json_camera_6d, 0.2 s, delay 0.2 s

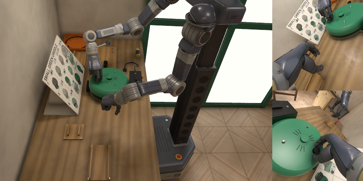R -230 -86 1468, -8 72 69, 34 67 -66, 32, tips 16 23 125, 24 70 126, 6 70 126, -10 40 66, -21 39 59. L -122 99 1227, -8 72 69, 82 44 -36, 41, tips 15 -19 125, 24 -74 125, 6 -75 125, -10 -40 66, -21 -39 59. Base. Camera 1092, 8 -72 -69
{"right": {"position": [-0.230, -0.086, 1.468], "rotation": [0.937, -0.182, 0.297, 0.339, 0.675, -0.656], "gripper": 0.032, "thumb": [0.016, 0.023, 0.125], "index": [0.024, 0.070, 0.126], "middle": [0.006, 0.070, 0.126], "ring": [-0.010, 0.040, 0.066], "little": [-0.021, 0.039, 0.059]}, "left": {"position": [-0.122, 0.099, 1.227], "rotation": [0.564, -0.536, 0.628, 0.822, 0.440, -0.363], "gripper": 0.041, "thumb": [0.015, -0.019, 0.125], "index": [0.024, -0.074, 0.125], "middle": [0.006, -0.075, 0.125], "ring": [-0.010, -0.040, 0.066], "little": [-0.021, -0.039, 0.059]}, "base": [0.000, 0.000, 0.000]}

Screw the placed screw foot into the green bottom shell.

{"right": {"position": [-0.230, -0.087, 1.466], "rotation": [0.567, -0.539, 0.624, 0.820, 0.440, -0.365], "gripper": 0.032, "thumb": [0.015, 0.023, 0.125], "index": [0.024, 0.070, 0.126], "middle": [0.006, 0.070, 0.126], "ring": [-0.010, 0.040, 0.066], "little": [-0.021, 0.039, 0.059]}, "left": {"position": [-0.122, 0.099, 1.227], "rotation": [0.564, -0.537, 0.627, 0.822, 0.440, -0.363], "gripper": 0.041, "thumb": [0.015, -0.019, 0.124], "index": [0.024, -0.075, 0.125], "middle": [0.006, -0.074, 0.126], "ring": [-0.010, -0.040, 0.066], "little": [-0.021, -0.039, 0.060]}, "base": [0.000, 0.000, 0.000]}
